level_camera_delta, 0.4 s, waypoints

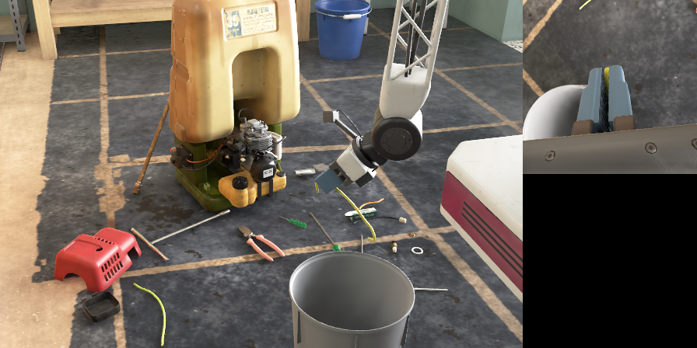R 130 630 1108, -66 73 20, 39 10 91, 4. Camera 1047, 0 48 88, 100 0 0

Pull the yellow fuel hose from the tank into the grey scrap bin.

R498532407489500500496
